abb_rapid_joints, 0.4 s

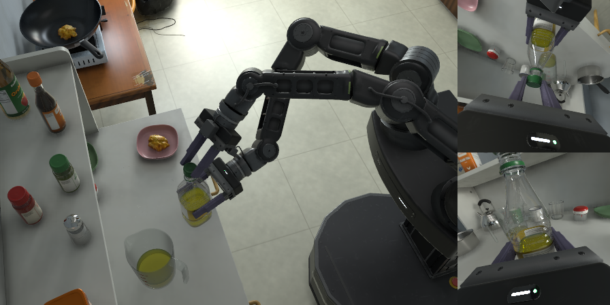R joints 47 72 42 104 -30 -43 130, 717 -139 855, 94 28 -18, 28 -96 0, 72. L joints -65 86 -71 46 17 55 57, 697 -146 1015, 68 25 -69, -34 94 0, 35. Torso joints 548. Camera 801 536 2048, -16 -55 -82, -95 31 -1
T_ROB_R: MoveAbsJ [47.3,71.5,42.3,104.2,-30.1,-42.7,129.9], vmax, fine, tool0;
T_ROB_R: g_MoveTo 72.5;
T_ROB_L: MoveAbsJ [-65.1,86.1,-70.6,46.2,17.4,55.3,56.6], vmax, fine, tool0;
T_ROB_L: g_MoveTo 35.2;
Set_torso [547.9];

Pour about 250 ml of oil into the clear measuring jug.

T_ROB_R: MoveAbsJ [47.3,71.6,42.2,104.1,-30.4,-42.7,129.9], vmax, fine, tool0;
T_ROB_R: g_MoveTo 67.0;
T_ROB_L: MoveAbsJ [-64.7,86.7,-70.0,46.5,17.8,54.9,56.6], vmax, fine, tool0;
T_ROB_L: g_MoveTo 0.0;
